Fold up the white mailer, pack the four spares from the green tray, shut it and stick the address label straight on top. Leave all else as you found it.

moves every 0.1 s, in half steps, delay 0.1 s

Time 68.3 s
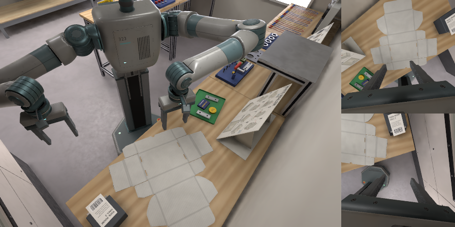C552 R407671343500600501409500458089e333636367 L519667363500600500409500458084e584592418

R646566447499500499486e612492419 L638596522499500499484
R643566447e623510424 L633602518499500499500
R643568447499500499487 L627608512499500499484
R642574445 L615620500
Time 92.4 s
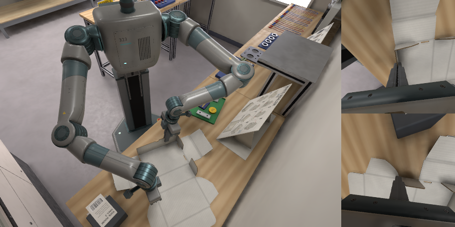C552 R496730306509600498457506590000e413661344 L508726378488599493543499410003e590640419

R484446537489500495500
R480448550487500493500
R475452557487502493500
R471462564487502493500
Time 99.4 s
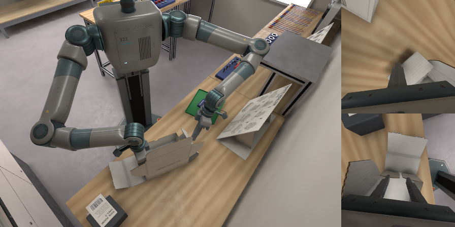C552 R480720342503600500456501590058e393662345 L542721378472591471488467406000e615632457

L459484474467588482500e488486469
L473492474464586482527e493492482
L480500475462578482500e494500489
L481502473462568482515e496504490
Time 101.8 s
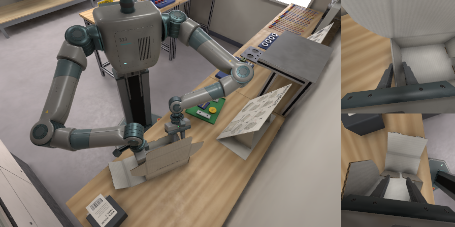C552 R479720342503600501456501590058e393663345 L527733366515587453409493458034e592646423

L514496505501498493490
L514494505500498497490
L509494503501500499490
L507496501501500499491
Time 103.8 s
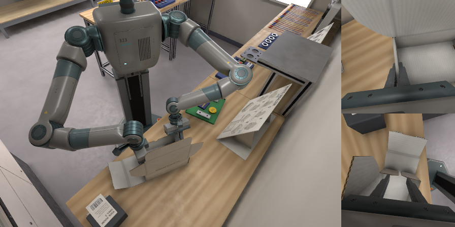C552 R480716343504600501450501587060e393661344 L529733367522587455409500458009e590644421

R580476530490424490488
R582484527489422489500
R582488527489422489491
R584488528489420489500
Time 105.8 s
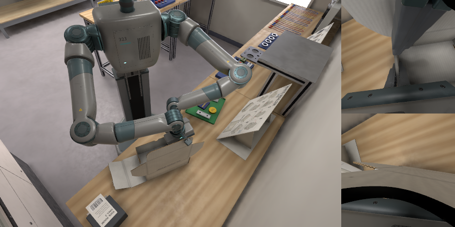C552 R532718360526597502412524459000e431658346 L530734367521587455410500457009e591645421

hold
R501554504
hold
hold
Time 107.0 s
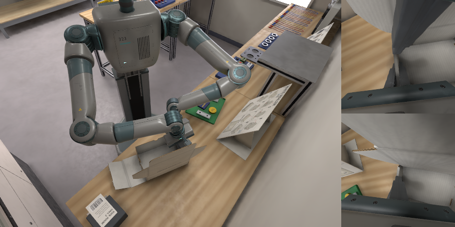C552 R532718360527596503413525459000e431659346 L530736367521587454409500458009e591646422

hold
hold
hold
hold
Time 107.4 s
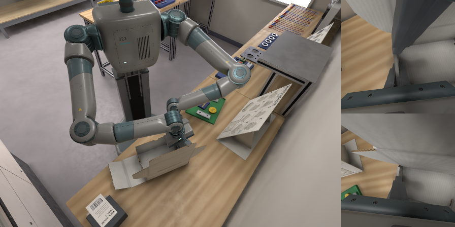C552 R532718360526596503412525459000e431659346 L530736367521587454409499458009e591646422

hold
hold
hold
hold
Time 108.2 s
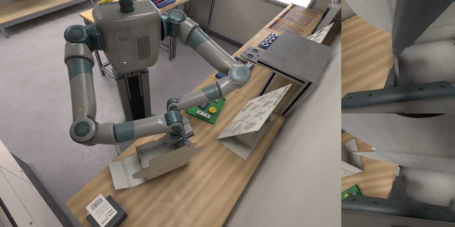C552 R532718360526596503412525459000e431659346 L530736367521586454409499458009e591646422

R413418483501530504500e432466476
R372428468503548506500
R345460459506560508500
R332484452506568508500
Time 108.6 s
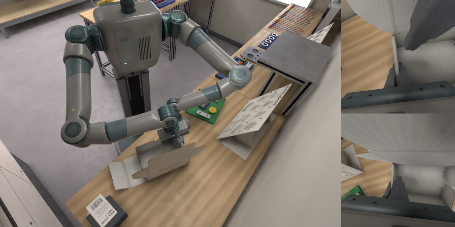C552 R522709358524597500407523471000e422655343 L530736367521586454410500457009e590646421

R328496450507572510500
R327500449509574508500
R327504449507576507500
R328512445507578504500
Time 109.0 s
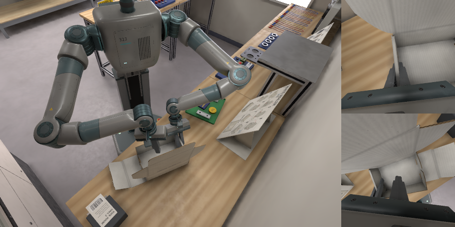C552 R496707351520598495402520508000e399654342 L530736367522586455410500457009e590646421

R332518443506582500500
R335526440506584497500
R339530439503584494500
R342536439503584494500
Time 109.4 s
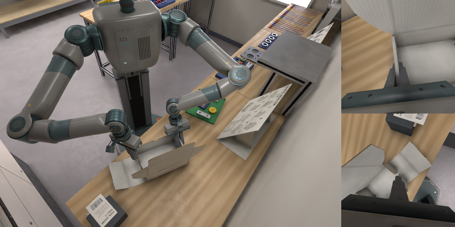C552 R469709342516598491416519550000e374654347 L530736367522586454410500457009e590646421

R348544439501582493500
R373568450501570493500
R403594462501552493500
R442604477501532496500
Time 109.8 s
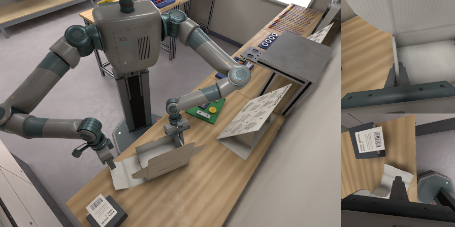C552 R445716332515598485447520582000e351654357 L530736367522586454410500457009e590646421

R474596489501516496500
R503566503503506494500
R524536512508502489500
R536506518518500478500
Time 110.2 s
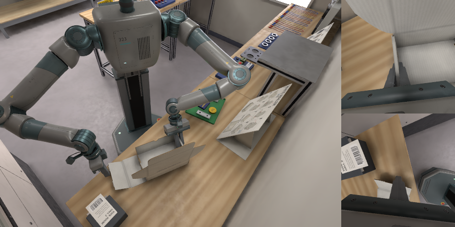C552 R438731330516598485459520589000e346658362 L529736367522586454410500457009e590647421

R543488522526498470500
R553482526528496466500
R554486527524498467500
R544500521515498476500
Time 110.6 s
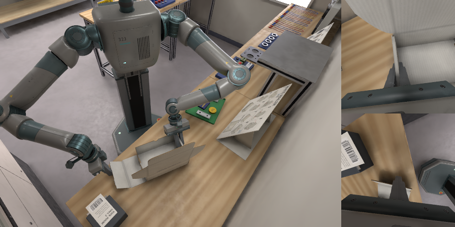C552 R443731332529596496461515591000e345658364 L529736367522586454410500457010e590647421

R531516516510500484500
R524530512
R524538512
R523532511
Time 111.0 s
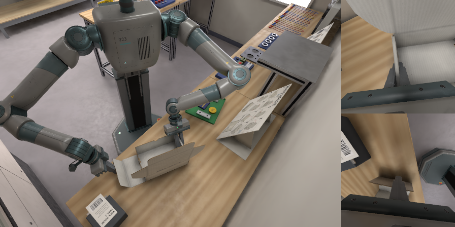C552 R449732335539592503462513592000e345661365 L529736367522586454409500457010e590647421

R520514511500498500500
R517496508497492500500
R517482508493484499500
R521466510486468497500
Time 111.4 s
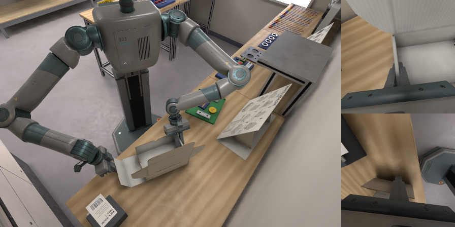C552 R452736336539592503461513591000e347663364 L529736367522586454410500457010e590647421

R527454515479452499500e514480480
R543442522472436498500
R556434529467424496500
R570436537467416493500
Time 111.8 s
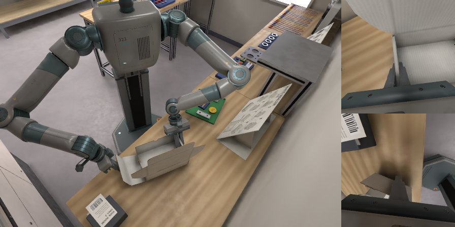C552 R455729337539592502443522579000e348661362 L529736367522586454409500458010e590647421

R576446540467412493500
R571460536467410491500
R560474527467410488510
R546486516466412486500
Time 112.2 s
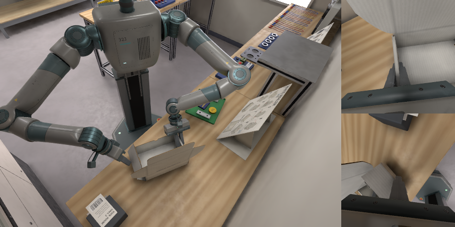C552 R465719341541591503416537540000e354658357 L529736367522586453409500458010e590647421

R534494505464414485535
R532500498462422482500
R534502497462432482515
R538504501466452484500
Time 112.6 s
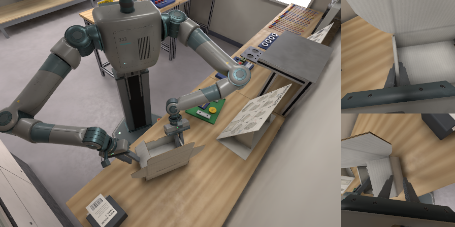C552 R472718343546588506412547491035e357659356 L529736367522586453409500458010e590647421

R540502505474470486500
R533502507483484492500
hold
hold
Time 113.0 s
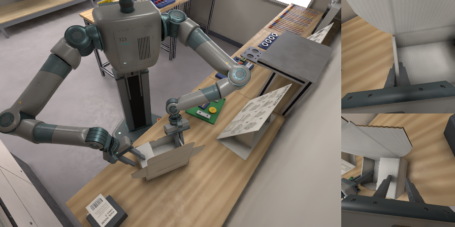C552 R477718343552585503421550464050e358660356 L529736367522586453409500458010e590647421

hold
hold
R509508503499504499500
R516516507494508497495
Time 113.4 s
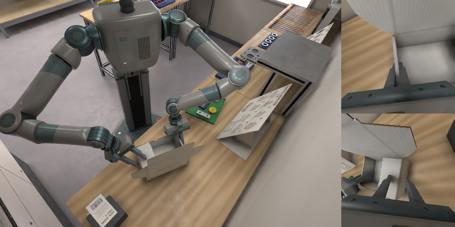C552 R478718343553585502422550462050e359661356 L529736367522586453409500458010e590647421

R517532508487510502500
R513546504480510509500
R509556506472510520500
R506560503464510529500
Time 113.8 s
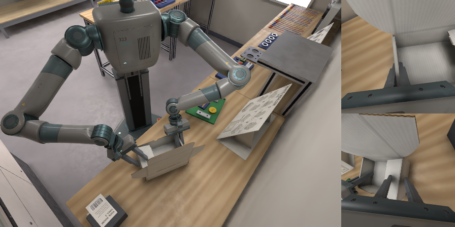C552 R480722344553585495420547463045e360664356 L529736367522586453409500458010e590647421

R504558501457510533500
R503552500451510536496e592544486
R499540499454508533500
R493524496458506529487
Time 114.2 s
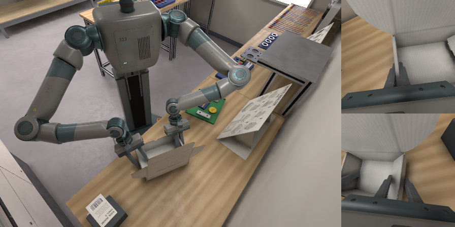C552 R481731344538589475412525459045e371671355 L529736367522586453409500458010e590647421

R487512493468504525500
R486506492479502519490
R483500489489502514490
R486494492496500507490
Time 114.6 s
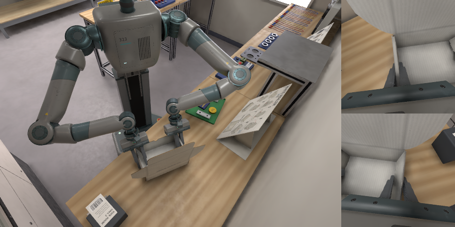C552 R479734344524587456409504458027e381675353 L529736367522586453409500458010e590647421

R486494492499500504490
R490494496500500500490
R491496497500500500491
R496498499500500500493
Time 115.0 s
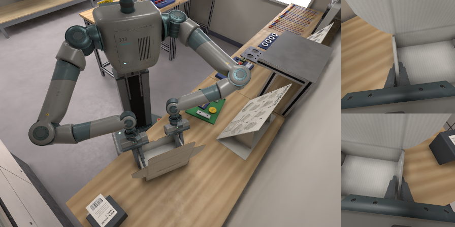C552 R478734343521586454409500458014e381674353 L529736367521586453410499457009e590647421

R497498500500500500494
R500498500500500500495
R500498500500500500495
hold
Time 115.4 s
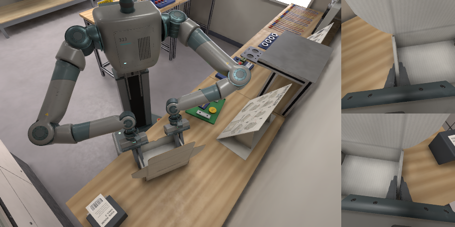C552 R477734343521586454409500458009e381674353 L529736367521586453409499457009e590647421

hold
hold
hold
hold
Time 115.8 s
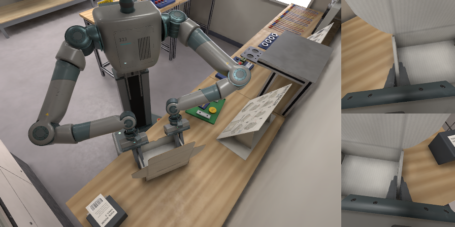C552 R477734342520586454409499458008e381674353 L529736367521586453410499457010e590647421

hold
L500506506
L500496506504500501517
L500494506
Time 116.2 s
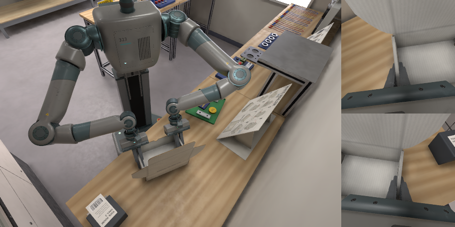C552 R477734342521586454409499458008e381674353 L529736367521586453410499457010e590647421

hold
L497494503501500499500
L497490503
L500466503
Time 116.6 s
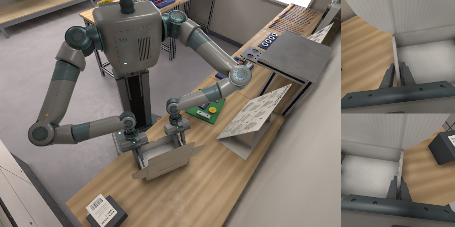C552 R477734342521587454409500458008e381674353 L529736367521587455410500457027e590646421

L500438503
L501416501
L497404503
L496396499501500501500
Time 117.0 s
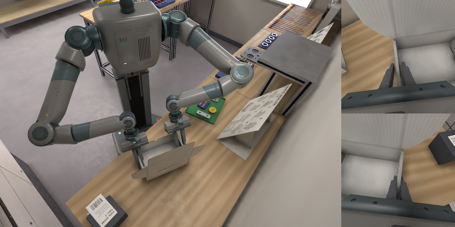C552 R477734342521587455409500458008e381674353 L529728367521586455410500457027e591641421

L484392493504500504500
L450412471512502514500
L411438445519504524492e461452457
R499498501 L379464424523504534500e440474442
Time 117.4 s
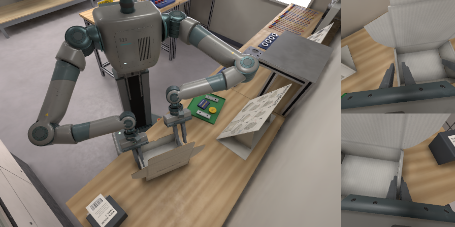C552 R477734342521587454409500458008e381674353 L527712366519588456409499458027e592630419

L361480413526504539493e430498437
L354490409528504541500
L353496410528504541496
L359514413523504536500
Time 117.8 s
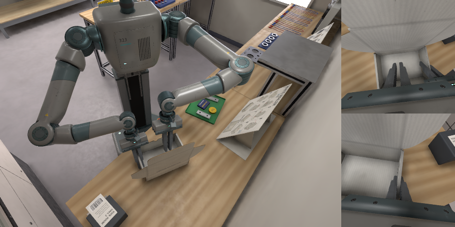C552 R477734342521587455409500458008e381674353 L507708353501595469410488458011e581627410

L371532420517504531495
L397548437510502521500
L427554455
R501504504 L457552475
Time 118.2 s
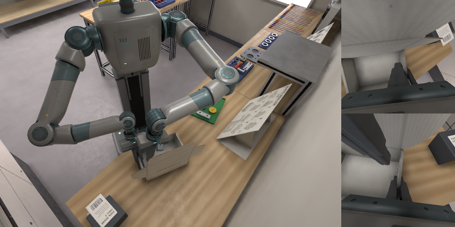C552 R477734342521587455409500458008e381674353 L486712339484597482412478458000e566634400

R501510504 L480544489
R501516504 L494538497
R501520504 L499538501
R501526504 L499546501
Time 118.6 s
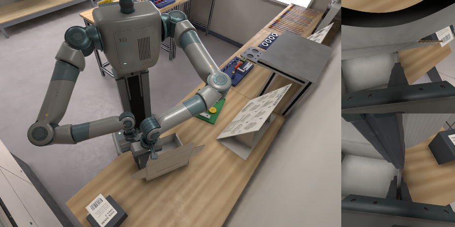C552 R477734342522586454409500458008e380674353 L481717336482597482413476458000e560639398

R501530504 L499554501
R501530504 L499556501
hold
hold
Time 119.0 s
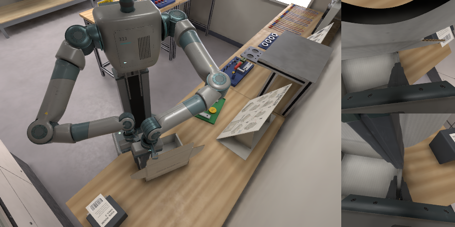C552 R477735342522586455409501458009e379674354 L481718336481596481413475458000e560640398

hold
hold
L499548501
hold
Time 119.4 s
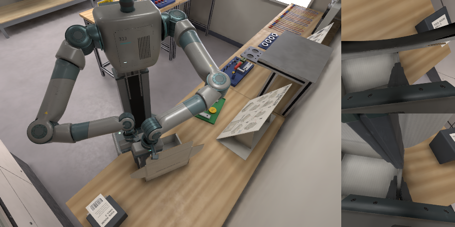C552 R477735342522586455409501458009e379674354 L481719336481596481413474458000e560641399

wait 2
R503508503 L504510510503500494500
R503496503500502503517 L513474521
R501494504 L532438545503500491500
R503484503 L555410570503498491500
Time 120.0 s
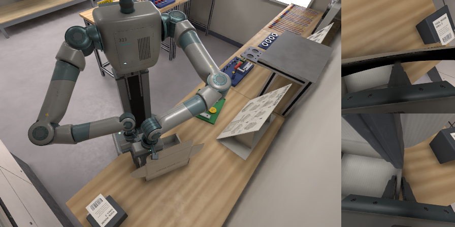C552 R477736342521587455409500458026e381675353 L481718337482597483412476458000e561640398

R502460507 L581416598504494493500
R502434507 L601450617506490494500
R501416504 L612480625506488497500
R500410503 L618496628506486497500e616484590
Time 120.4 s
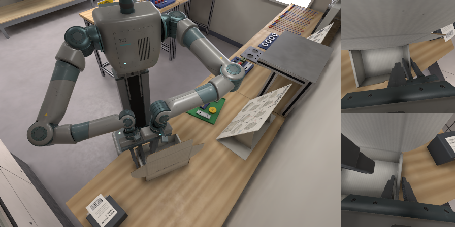C552 R477729343521587455409500458026e381673352 L494706351486598484413480455000e573631404

R499408501 L619502630506486497500
R493406502501500501500 L618502631506486497500
R468406502511498505500 L620502632508486497500
R436410500520500511504 L620502632508486497500
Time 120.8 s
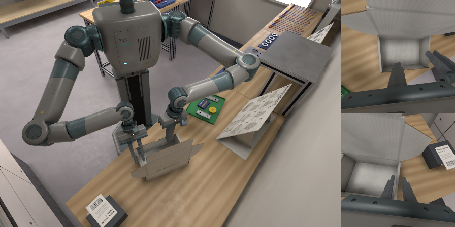C552 R477715342521587455409500458026e382666349 L512706371488598484417482448000e592629419

R405422497531500516500 L618502631508486497500
R384436496540500519509 L615504631506486497500e587496643
R383448498541500518500 L615506631506484497500e580494653
R395458499537500516504e424450515 L617512632507482496510e572496659
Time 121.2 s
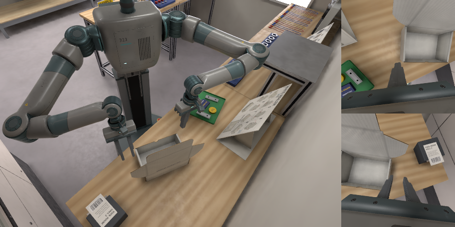C552 R462703342513595470409500458036e373654347 L531707391490599487421484441000e608629440

R428472503526500511500 L614528633511474494507e561504656
L608544630514466494508e546514648
L604558628517458494500e533520641
R494498500503500503500 L598566626517454494540e523520634
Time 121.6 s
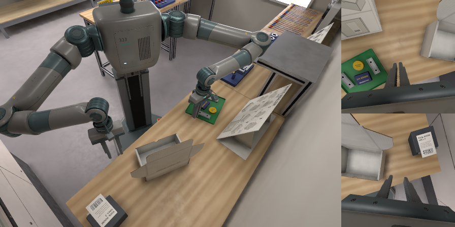C552 R451698342508598483409501458040e362647349 L549711411494599491430489429019e618629465

L590564617515454493533
L578558603515460493500
L553540571511472494500
L529522539
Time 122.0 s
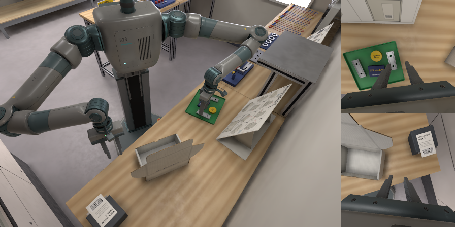C552 R451698342507598484409500458040e362647349 L563721429499600498449498414052e622632486

hold
hold
hold
hold
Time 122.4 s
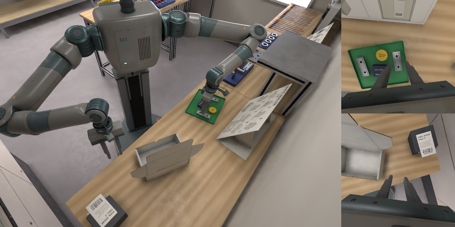C552 R451698341507599484409500458040e363647349 L566723432500600500452500412052e622633491

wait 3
R496500501 L497498503
hold
hold
L499498501
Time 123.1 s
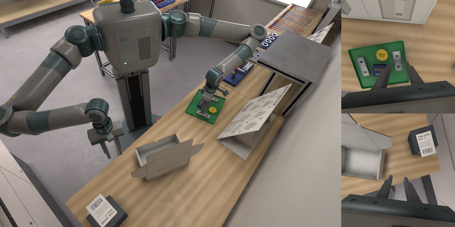C552 R451699341507599484409500458040e362647349 L566723432500600500452500412052e622633491

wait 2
L500530500
L501560501499502499492
L503576503
L503570503
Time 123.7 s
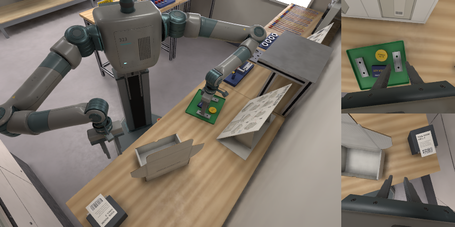C552 R451699342507599484409500458040e362647349 L566727432500600500452500412048e622634490

L501548501
L499526501
hold
hold
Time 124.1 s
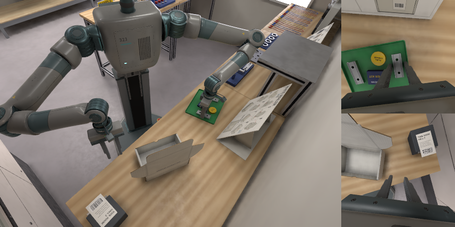C552 R451699341507599484409500458040e362647349 L566736432500600500452500412044e621639489

hold
L499498501500500500460
L499498501500500500460
L499498501500500500469
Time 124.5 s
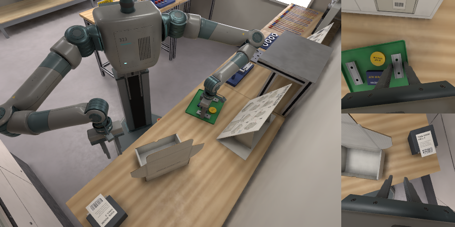C552 R451699342507599484409500458040e362647349 L566737432501600500452500412031e621639489

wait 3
L497460500
L493422496500502500500
L476392474500512500500e505454472
L454384447500524500500e499450424
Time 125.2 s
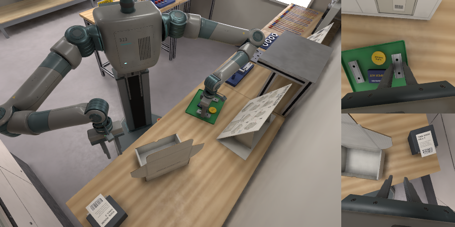C552 R451699341507599484409500458040e362647349 L566732431500600500452500412032e621637490

L429394418500536500500e488454371
L411410397500544500500
L399428386500544500500
R499498501 L392442384500542500500
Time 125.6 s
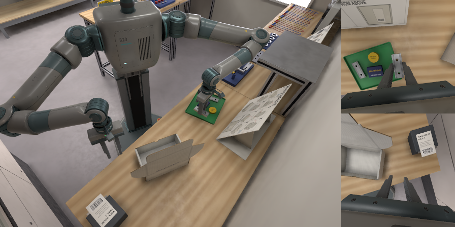C552 R451699342507599484409500458040e362647349 L557716421500600500438500421032e620630474

L386456384500536500500e435478323
L381468385500532500500e419484327
L377478386499526501500e407490335
L374486386499520501500e399498346
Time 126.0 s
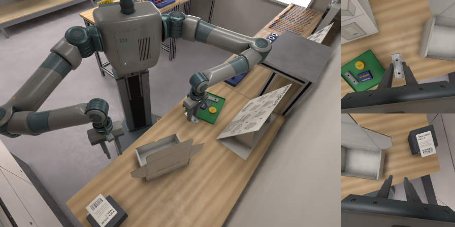C552 R451699341507599484409500458040e362647349 L540708402501600501423501436032e611627445

L374494389499516501500e394504359
L372496387497516500500e386508367
L374498389497516500500e379510377
L374496389497514500500e377506389
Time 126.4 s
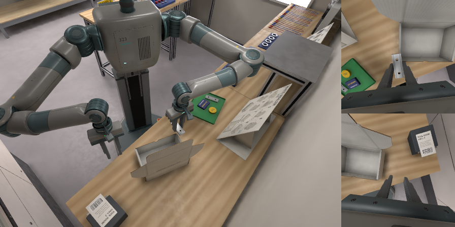C552 R451699341507599484409500458040e362647349 L520707383500600501416501445032e594626421

L374496389499514501500e374508400
L375500390499514501500e368510409
L382520394497514500500e370524421
L395546404497512500500e376538436
